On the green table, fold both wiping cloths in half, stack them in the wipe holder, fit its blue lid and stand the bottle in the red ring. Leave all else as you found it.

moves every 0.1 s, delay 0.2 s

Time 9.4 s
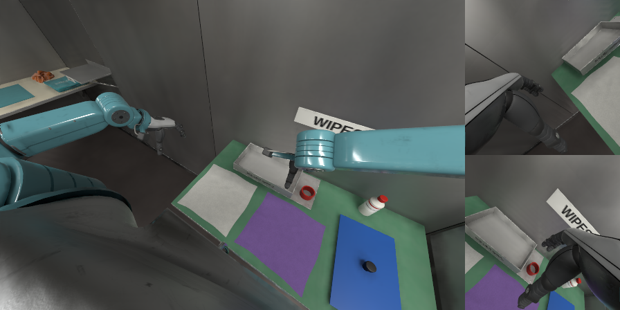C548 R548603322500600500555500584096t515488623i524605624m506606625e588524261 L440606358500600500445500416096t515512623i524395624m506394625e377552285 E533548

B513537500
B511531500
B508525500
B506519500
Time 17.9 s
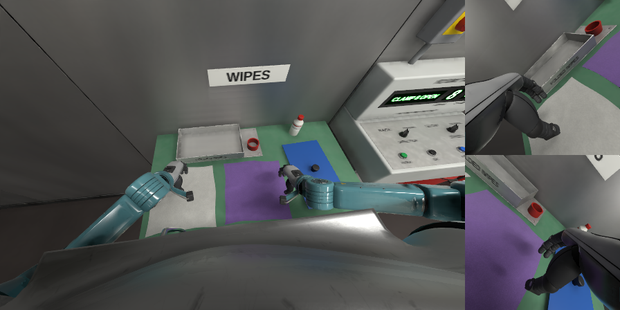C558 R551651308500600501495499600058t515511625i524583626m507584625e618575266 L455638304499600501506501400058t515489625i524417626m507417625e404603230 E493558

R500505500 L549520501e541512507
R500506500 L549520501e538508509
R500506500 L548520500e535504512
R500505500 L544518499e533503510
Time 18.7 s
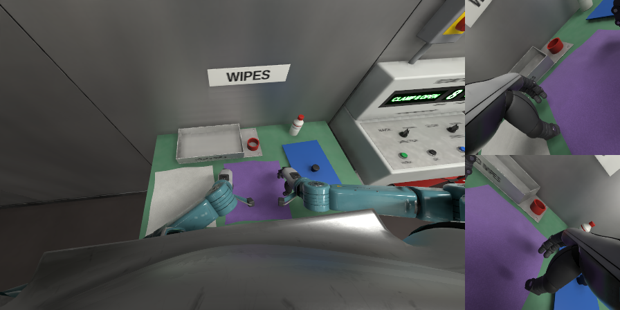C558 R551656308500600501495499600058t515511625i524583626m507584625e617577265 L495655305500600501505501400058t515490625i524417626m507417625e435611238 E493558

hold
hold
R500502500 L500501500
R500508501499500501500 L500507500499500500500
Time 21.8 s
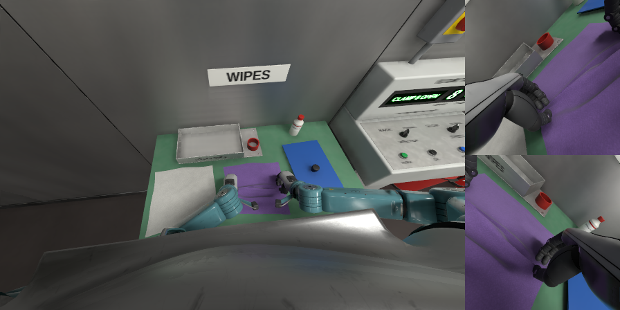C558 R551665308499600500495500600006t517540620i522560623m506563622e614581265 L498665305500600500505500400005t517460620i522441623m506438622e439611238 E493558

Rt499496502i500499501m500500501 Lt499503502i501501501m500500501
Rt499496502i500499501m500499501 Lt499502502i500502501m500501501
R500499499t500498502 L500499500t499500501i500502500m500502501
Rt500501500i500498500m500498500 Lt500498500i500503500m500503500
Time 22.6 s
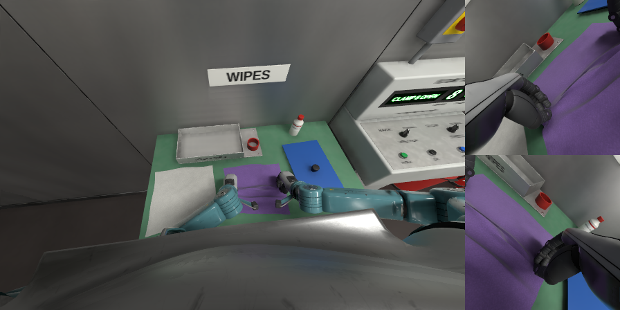C558 R551664308499600500495500600000t516540621i523554624m506557623e614581265 L498664305500600501505501400002t516460622i523444624m506442624e438611238 E493558

Ri500497499
Rt500503499m500497499 Lt500496499
R500500500t500504499i499496499 Li499504499
Rm500497499
Lt500495499
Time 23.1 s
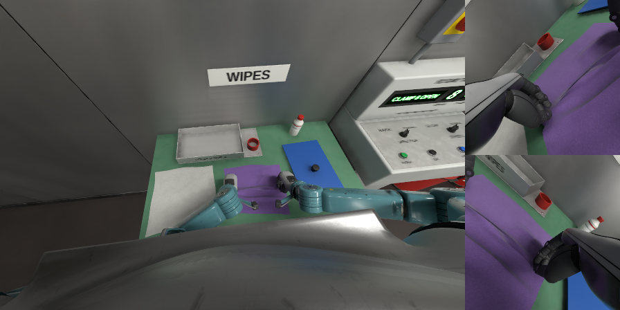C558 R551664308499600500495500600000t516542622i523552624m506555623e614581265 L498664305500600501505501400000t516460622i524445624m506444623e438611238 E493558

Rm500497500 Lm500502500
Rt500503499i500497499 Li499504499
Lt500494498i499505499m500503499
Rt500504499m500497499
Lm500503499
Ri499497499 Li499505498
Lt500493498m500503499
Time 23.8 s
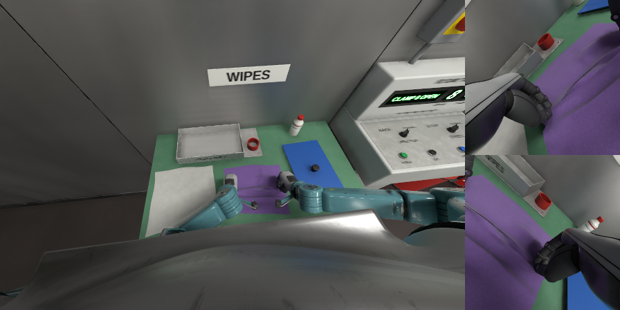C558 R551664308499600500495500600000t516543622i524551624m506553624e614581265 L498664305500600501505501400000t516460623i523446625m506444624e438611238 E493558

Ri499496499
hold
R501500500 L500500500m500504499
R501498500m499497499 L500498500
R500496500t500505499 L500496500
R500495501 L500495500i499506498
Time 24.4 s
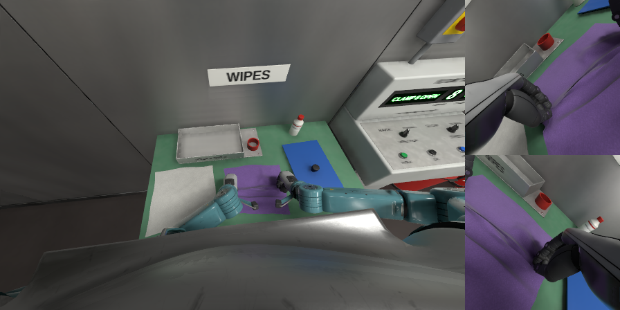C558 R551664308499600500495500600000t516543622i523550624m507553624e615581265 L498664305500600501505501400000t516460623i523446625m506445624e438611238 E493558

R500493502i499496499 L500493501
R499489503t501505498m500498499 L500489503
R499483505i499495498m500497499 L500483506t500492497
R500480507t501505498 L500479507
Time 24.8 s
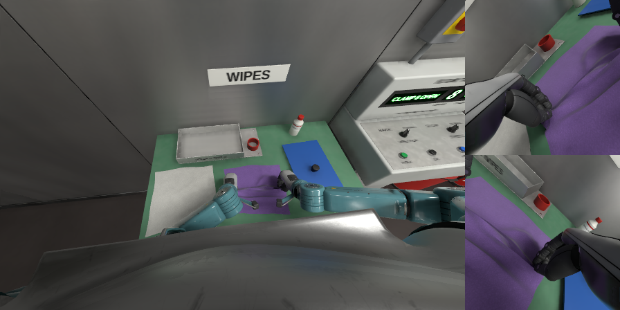C558 R551661308499600500495500600000t515544622i524551625m506552623e616579265 L498661305500600500505500400000t516460623i524447625m507446624e438611238 E493558

R500486505 L500486505
hold
R500500500
R500500500t501502499i499497499m500499500 L500500500
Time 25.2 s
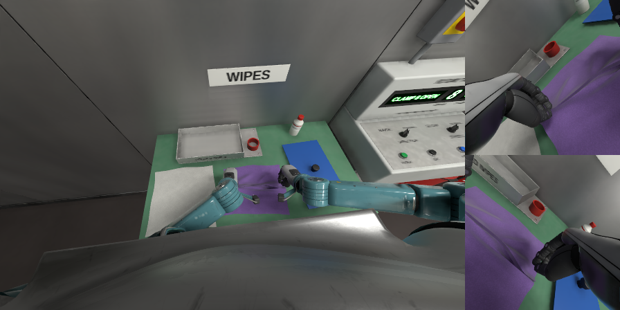C558 R551655310499600500495500600000t515544622i524550625m506551624e617577266 L498655307500600500505500400000t516460623i524448625m507446624e439611239 E493558

R500499500t501498501i499499500m500501501 L500499500
R500493502 L500493502
R500487504 L500487504
R500486505501500499500 L500485505
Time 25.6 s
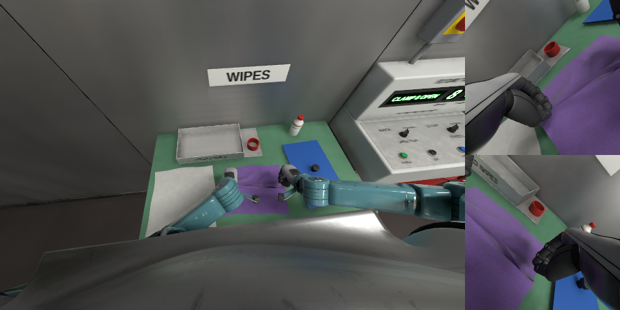C558 R551654311499600500495500600000t515542623i524550625m506552624e617577266 L498654307500600500505500400000t516458622i523450624m507446624e439611240 E493558

R500488504 L499488505
R500492502 L500493503
L500497500
hold
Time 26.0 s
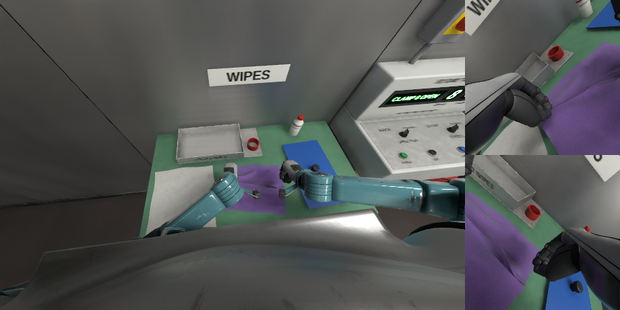C558 R551648312500600501495499600000t515541623i523550625m506552625e618574267 L498649310500600501505501400000t516458622i523450624m507446624e440610242 E493558

hold
hold
R500504498t500499500i500499500m501501500 L500509498
R500508495t500492501i501508501m501509501 L501518495501500500500
R500511493t500480502i502521502m501519502 L501524492
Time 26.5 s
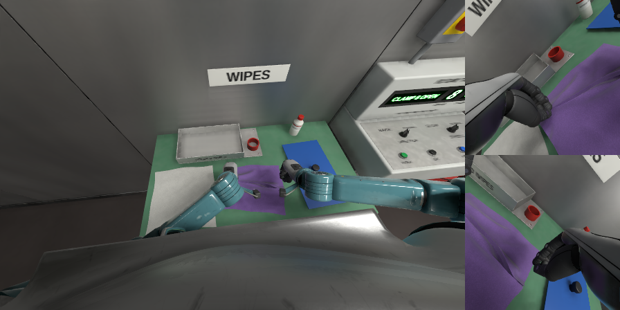C558 R551648312500600501495499600000t515541623i523550625m506552625e618575267 L498649309500600501505501400000t516458622i523450624m507446624e440611241 E493558

R500512491t500475501i501526500m500521500 L500526492
R500510493i500517500m500516500 L500524493
R500508494i499512498m500511499 L500518495
Ri499506499 L500510497
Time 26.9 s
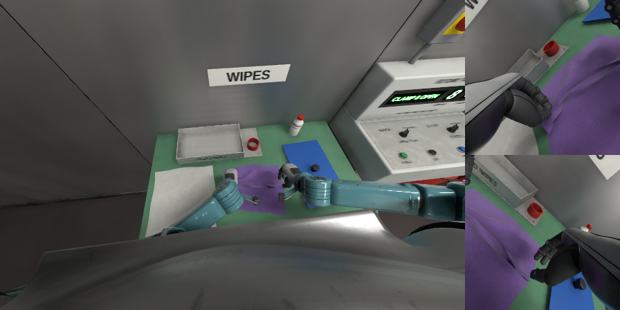C558 R551652310500600501495499600028t515525625i525568627m507568626e617576265 L498658307500600501505501400000t516458622i523449624m507446624e439611238 E493558

hold
hold
hold
R500502500500500501500
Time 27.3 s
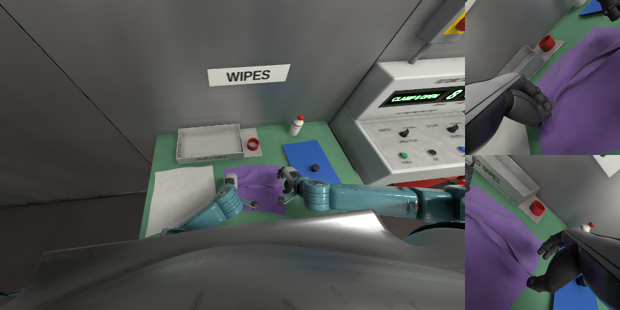C558 R551654308500600501495499600050t515515624i524579625m507579625e617577265 L498663305500600501505501400000t516458622i523449624m507446624e439611237 E493558

R498508499
R495515499
R493518498499500500500
R494517498
R496513499
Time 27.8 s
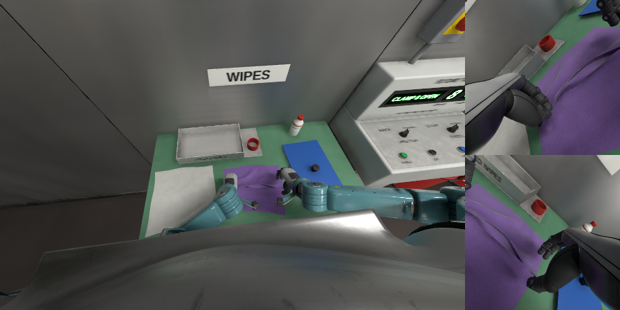C558 R549659308499600501495499600050t515515624i524579625m507579625e615581264 L498663305500600501505501400000t516458622i523450624m507446624e439611237 E493558

R498509500
R499507500
R500505500
R501505499t501500500
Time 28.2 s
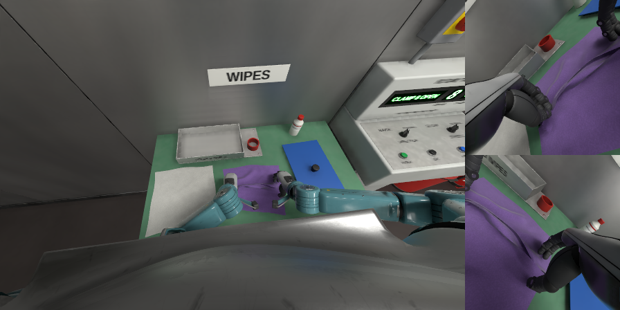C558 R548664308499600500495500600050t515515624i524579625m507579625e613583264 L498663305500600501505501400000t516458622i523450624m507446624e439611237 E493558

R501504499
R501503499
R501502499
Rt502500500m499501501
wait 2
Rt501506500i500495500m500495500
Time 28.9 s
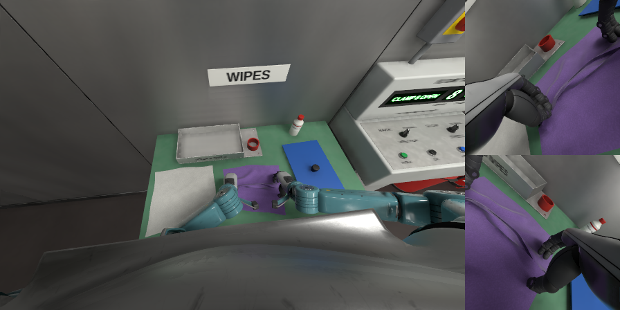C558 R548664308499600501495499600050t515514624i524579625m506579625e613583264 L498663305500600501505501400000t516458622i523450624m507446624e439611237 E493558

Rt501511500i500489500m500489500
Rt500512500i500488500m500488500
R501503499t500501500i500499500m500499500
Rt501509499i500497500m500496499
R501503500t501518496i499494498m500492497
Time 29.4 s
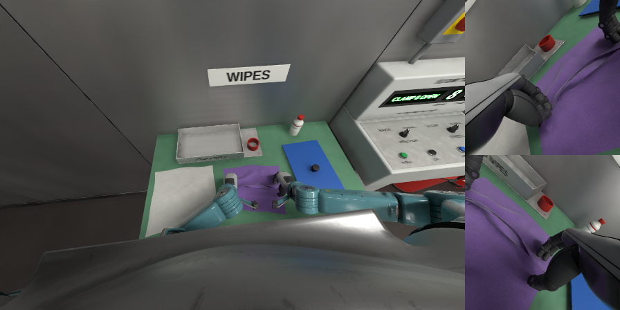C558 R548664308499600501495499600035t515520625i524569625m507572626e613583264 L498663305500600501505501400000t516458622i523450624m507446624e439611237 E493558

Rt502522495i499489498m499489497
R501502501t502521495
Rt501512497i499493499m500494499
Rt500505499m500496500
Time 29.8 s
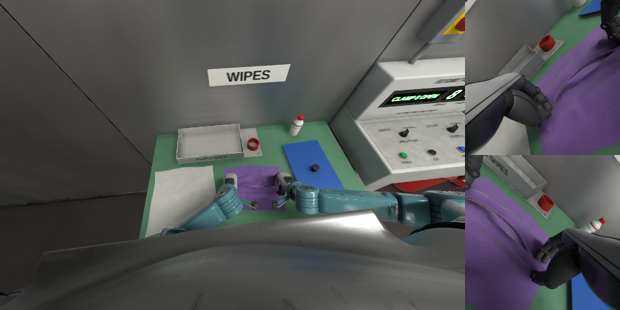C558 R548664308499600500495499600012t516537621i523564624m506564623e613583264 L498663305500600501505501400000t516458622i523449624m507446624e439611237 E493558

Rt499499501i500497500m500498501
Rt499496502m500500501
Rt499494503i501500501m500501501
Rt499494503
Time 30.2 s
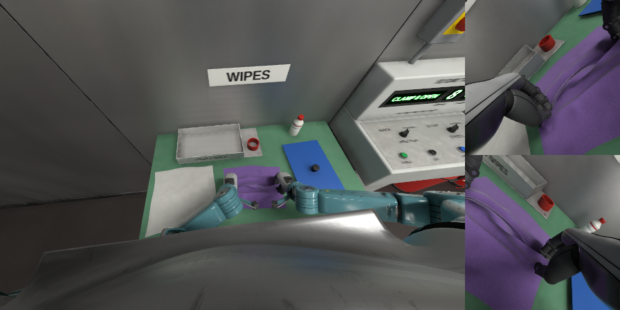C558 R548665308499600501495499600002t516542620i523559624m506559623e613583264 L498663305500600501505501400000t516458622i523449624m507446624e439611237 E493558

Rt500495502m500501501
R500500500t500497501
Rt500502499i500498500m500498500
R499499500t500506498i500496499m500496499
hold
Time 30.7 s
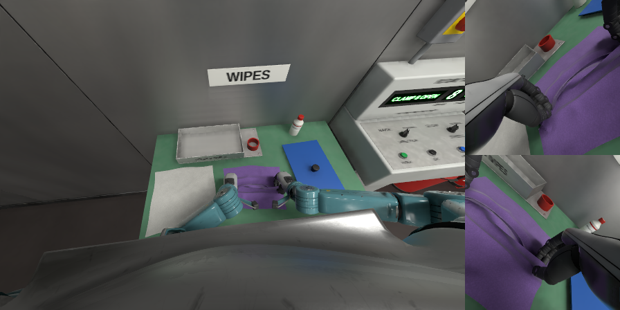C558 R548664308499600501495499600008t516537623i523559624m506560624e613583264 L498663305500600501505501400000t516458622i523449624m507446624e439611237 E493558

R500500500m500497499
Rt500503500i499498500
hold
Rm500498500
Rt501504499i500497499
Rm500497499
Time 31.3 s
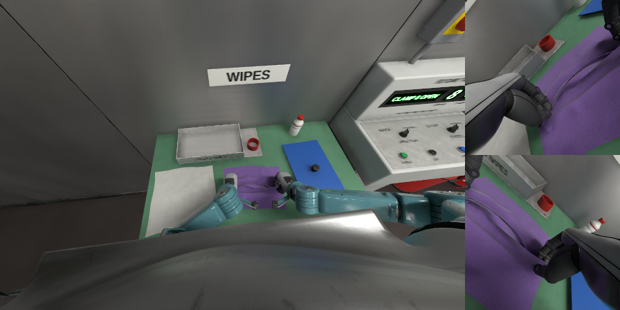C558 R548664307499600500495500600000t516541622i523556624m506557624e613583264 L498663305500600501505501400000t516458622i523449624m507446624e439611237 E493558

Rt501505498i500496499m500497499
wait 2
R500498500m500497499 L500499500
R500496500 L500497500
R500495500 L500496500
R500495501 L500495500
R500492502 L500492502
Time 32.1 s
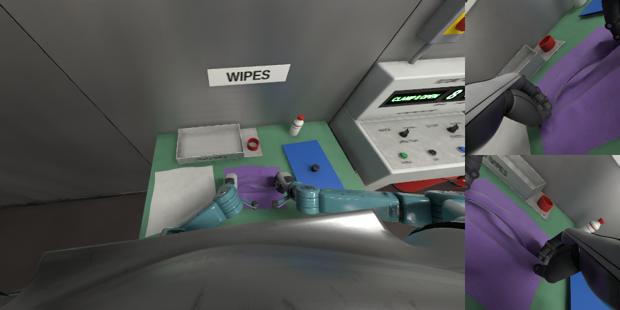C558 R548663307499600501495499600000t516541622i524555624m506556624e613583264 L498662305500600501505501400000t516458622i523449624m507446624e439611237 E493558

R499488503 L500489504
R499482506 L500483506
R499476508 L500478507500499500500
R500475509501500499500 L500477508
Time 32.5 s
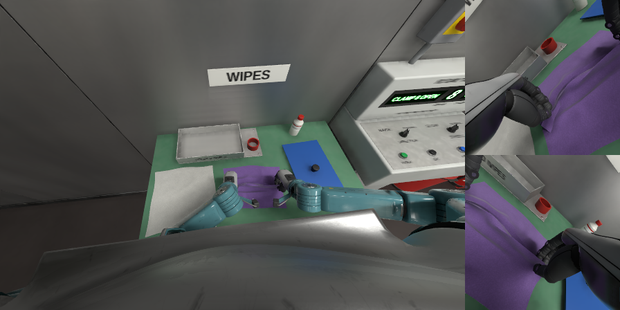C558 R548660308499600500495499600000t516541622i524555624m506556624e614581264 L498659306500600501505501400000t516458622i523449624m507446624e439611237 E493558

R500478507 L500480507
R500486504 L500488504
hold
hold
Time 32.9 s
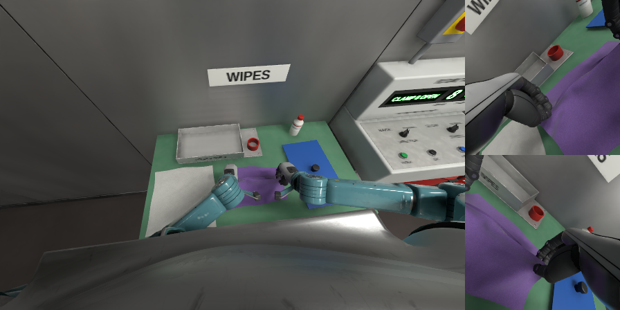C558 R548650311500600501495499600000t516541622i524555624m506556624e616578266 L498650309500600501506501400000t516458622i523449624m507446624e440611240 E493558

hold
R500498502 L500498502
R500489509 L499489509
R501477518 L499477518
R501467526e504483514 L499467526499501501500e507493527
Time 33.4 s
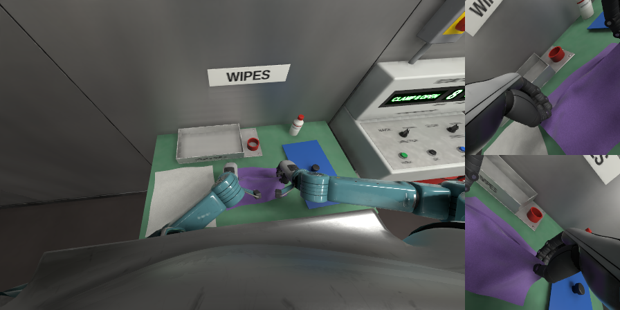C558 R548648313500600501495499600000t516541622i524555624m506556624e616577267 L498648310500600501505501400000t516458622i523449624m507446624e441611241 E493558

R501463532500499501500 L499463532e503488539
R501466538 L499466538e499483546
R500473542 L498474542e496478547
R499489539 L498490539e495480538
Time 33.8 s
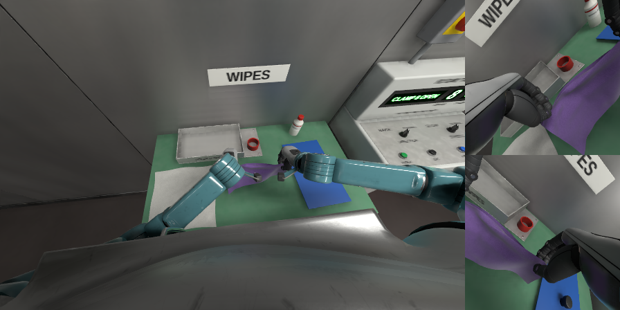C558 R548636322500600501495499600000t516541622i524555624m506556624e617571272 L497636320499600501505501400000t516458622i523449624m507446624e443608251 E493558

R499506529 L498505529e493485526
R500518504 L499518504e491497504
R501523480 L501523480e491509485
R501526468 L501526467e491515476
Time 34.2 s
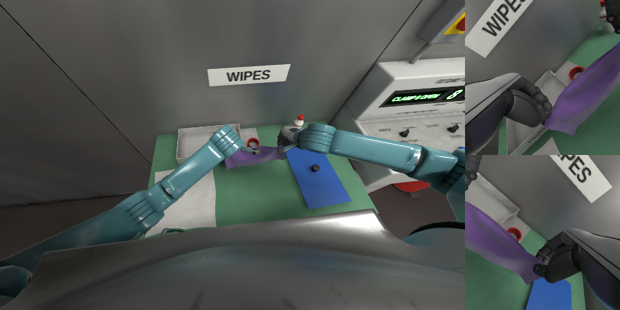C558 R548630338500600501495499600000t516541622i524555624m506556624e614570278 L496630335499600500505500400000t516458622i523449624m507446624e441599267 E493558

R501527467 L501526467e492514475
R502526471 L501526472e493511477
R502525475 L501525475e495509480
R501524476 L501524476e495508481
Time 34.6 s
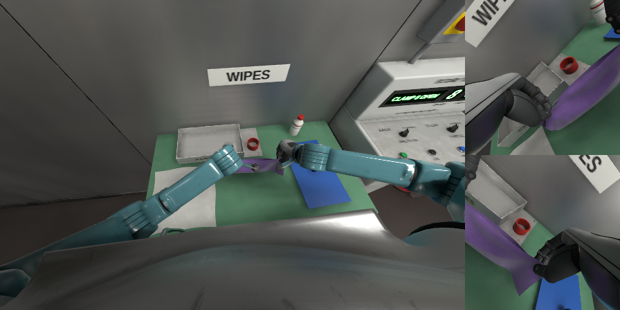C558 R548643326499600501494499600000t516541622i524555624m506556624e615575272 L497642323499600501505501400000t516458622i523449624m507446624e437605258 E493558

R501524477 L501524476e496507482
R501524478 L501525477e496506483
R501524478 L501525479
R500522480 L501522481
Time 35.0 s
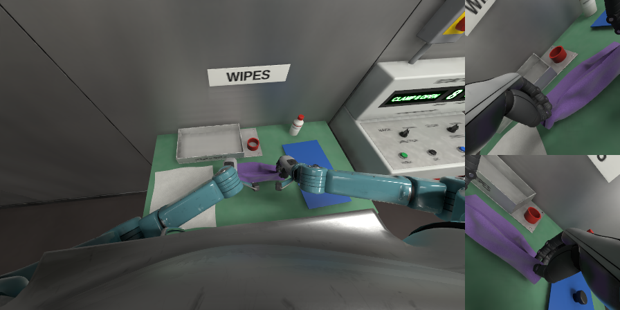C558 R549652317499600501494499600000t516541622i524555624m506556624e615577268 L497651314499600501505501400000t516458622i523449624m507446624e435608252 E493558

R501519483 L500518483
R501511490 L500511490
R500504497 L500504497
hold
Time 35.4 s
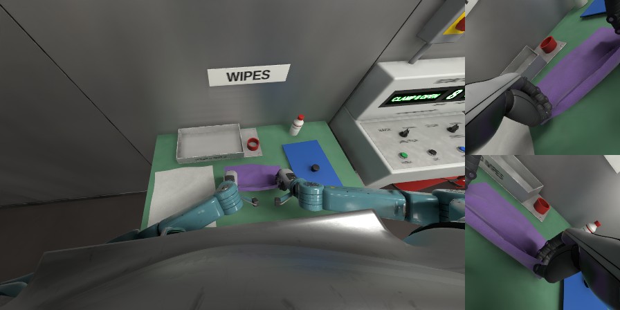C558 R550662308499600501494499600000t516541622i524555624m506556624e615582263 L498662305499600501505501400000t516458622i523449624m507446624e434610245 E493558

hold
R500499500 L500499500t501495498
R500498500t500497501i500504501m500505501 L500498500t500503500i501494501m500495500
Rt499481503i500517502m500518502 L500498500t500519502i502481502m500483501
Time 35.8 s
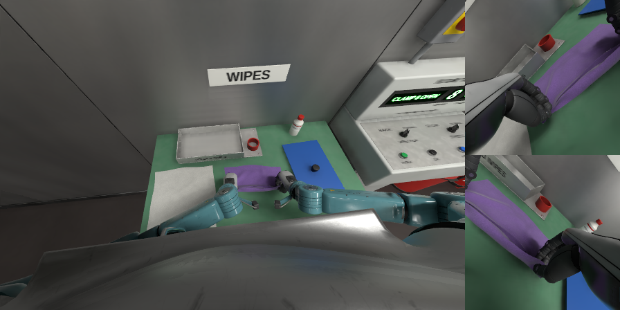C558 R549662308500600501494499600000t516541622i524555624m506556624e614582263 L498662305499600501505501400000t516458622i523449624m507446624e434610244 E493558

R501498501t499471502i500525501m500523501 L500498500t500529502i501474502m500478501
R501498500t499474501 L500498500t500528502i500477501m500477501
R500496500i500514499m500513500 L500497500i499483499m500485500
R500490500 L500490500
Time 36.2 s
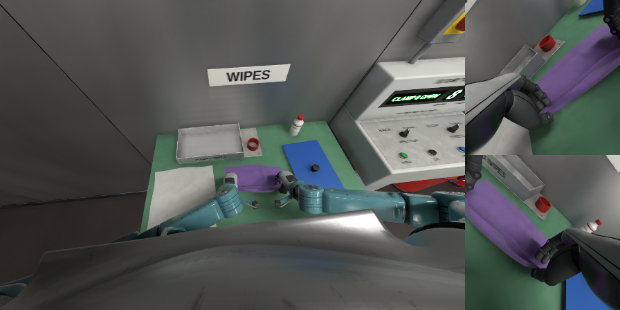C558 R549661308499600501494499600029t515526625i524570626m506571626e615581263 L498661305499600501505501400025t516473624i525433626m507432625e434610244 E493558

R497482500m500504500 L497483500
R486478499 L486478498
R472478498 L472477496500499500500
R460484497499499500500e477520514 L459484495e463496493
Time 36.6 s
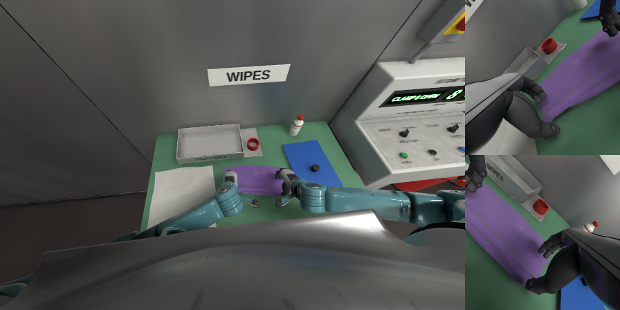C558 R548656308500600501495499600058t515511624i524583625m506583625e615580264 L496656305499600501505501400058t515490625i524417625m507417625e432610244 E493558

R453491497e467526516 L452492494500499500500e456493490
R449495496500499500500e460529514 L449496494500499500500e454490486
R449497496500499500500e456528511 L449498493500498500500e455487483
R449500496500498499500e454525510 L449501492e456483482
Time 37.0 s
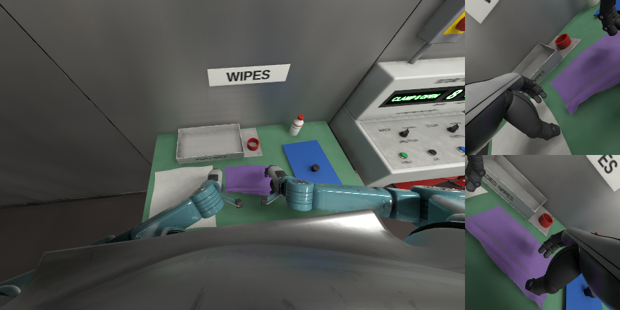C558 R534650306499600501494499600058t515511624i524584625m506584625e607587268 L481650303500600501506501400058t515490625i524417625m507417625e419608241 E493558

R449503496e453522508 L449503493500499500500e457480482
R450504496500499500500e453519506 L449505493500499500500e458477482
R450505496e453516504 L449506493500498500500e461474483
R450507495500499500500e452512503 L449508493
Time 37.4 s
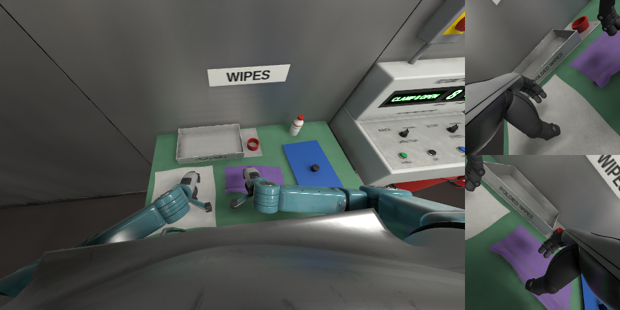C558 R509650305500600501492499600058t515511624i524584625m506584625e582601273 L457650299500600501508501400058t515490625i524417625m507417625e395598232 E493558

R450509496e452508501 L449509493500499500500
R452509497501499501500e454505499 L451509493500498500500
R455508496500498501500e458503498 L455509494
R464507496e465501498 L463508495
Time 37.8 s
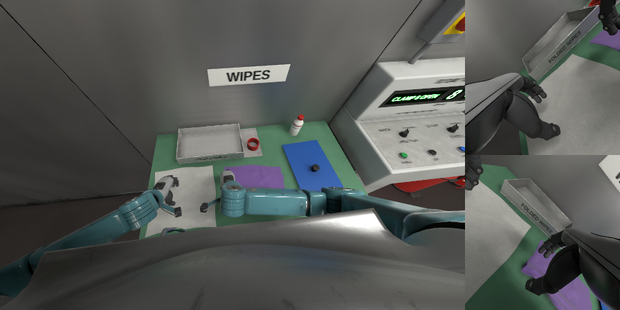C558 R487654303500600501491500600058t515511624i524584625m506584625e561605274 L435654296500600501510501400058t515490625i524417625m507417625e381586225 E493558

R473506498500499500500 L472506496500499500500
R486503499 L485504498
hold
R500500500
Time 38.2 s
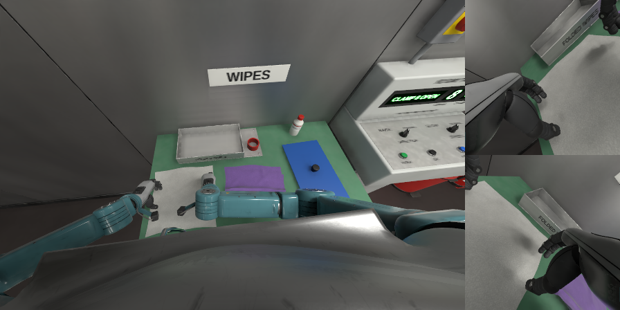C558 R473657301500600500489500599058t515511624i524584625m506584625e549604273 L420657294500600501512501401058t515490625i524417625m507417625e376578222 E493558

hold
R500501500
R500507500 L500506500
R500513500 L500512500
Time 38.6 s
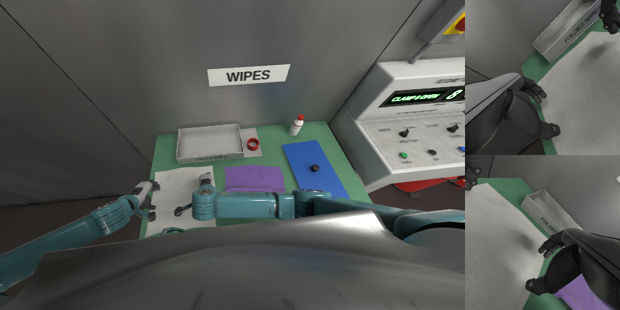C558 R473657301500600501489499599058t515511624i524584625m506584625e549605273 L420657294500600501512501401058t515490625i524417625m507417625e375578222 E493558

R500515499501500501500 L500514500
R500514499 L501513500
R500512500 L500511500
R500508500 L500509500
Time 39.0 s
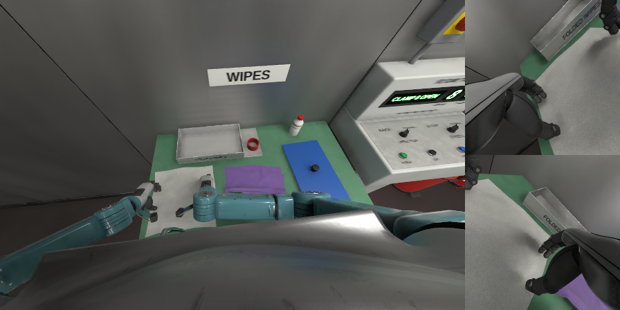C558 R473662301499600501489499599058t515511624i524584625m506584625e549605271 L420662294500600501512501401058t515490625i524417625m507417625e378581222 E493558

R500506500 L500506500
R500506500t501500500 L500505499t500499500
R501505500
R501504499 L499504499t501499500
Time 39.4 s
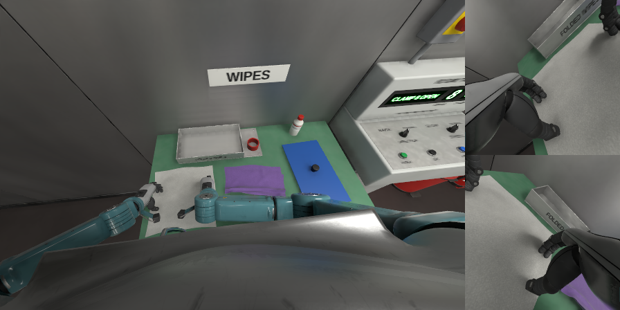C558 R472664302499600501489499599058t514510624i524584625m506583625e548605271 L420664295500600501512501401059t515490625i524417625m507417625e378582222 E493558

R501503499t502500500 L499503499
hold
L499502500t502499500
Rt503500501
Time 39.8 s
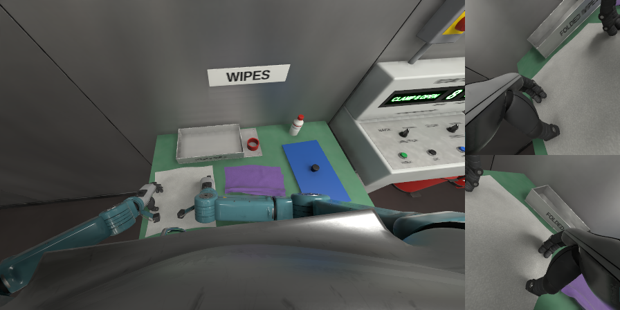C558 R472664302499600501489499599058t514510624i524584625m506584625e548605271 L420664295500600501512501401059t515490624i524417625m507417625e378582222 E493558

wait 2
Rt502506500i500494500m500494500 Lt501494500i500506500m500505500
R501502500t501511500i500489500m500489500 Lt501488500i500512500m500511500
Rt501511500i500488500m500488500 Li500512500m500512500
Rt501499500i500488500m500488500 L499503500t501500500i500512500m500512500
R500503501t501505500i500499500m500499500 L499503501t501495500i500501500m500501500
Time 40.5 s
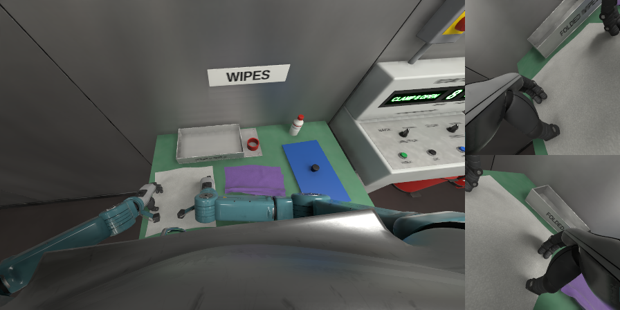C558 R472664301499600501488499599049t514513625i524576625m506577625e549605271 L420664295500600501512501401050t515489624i524424625m507423625e378582222 E493558

Rt502515498i499496499m500496498 L499502501t501486498i499503499m499503498
Rt502524496i499494498m500494497 Lt502476496i499506498m499506497
Rt503525495i499492498m500492497 L499502501t502474495i499508498
R501502502t502521495i500492498m500492498 Lt502481496i499508499m500507499
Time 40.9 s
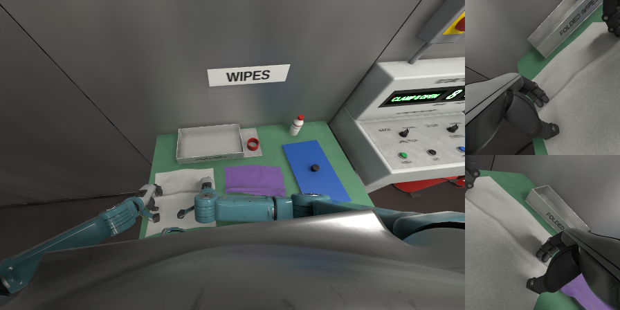C558 R472664301499600501488499599042t514514625i524570625m506571625e548605270 L420664294500600500512500401043t514488624i524430625m507429625e378582222 E493558

Rt501512497i500493499m500493499 Lt501489498i500507499m500506499
Rt500507499i500494500 Lt500494499i500507499m500506499
Rt500503500m500496500 Lt500495499i500506499m500506499
Rt500500501m500498501 Lt499499500i500504500m500504500
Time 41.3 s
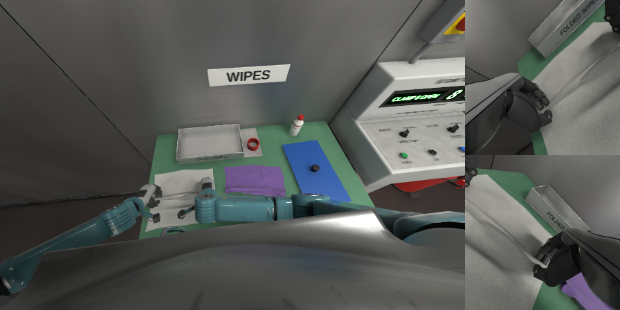C558 R473665301499600501489499599005t516540620i523560623m506560622e549606270 L420664294500600501512501401006t517461620i523440623m506439622e379582221 E493558

Rt500497501 Lt499503502i500501501m500501502
Rt500499501i500498500m500498501 L500500500t499502502i500501501m500501502
R500499500i500497500 L500499500i500502500m500501501
Rt500502500m500498500 L500499500t500498500i500503500m500503500
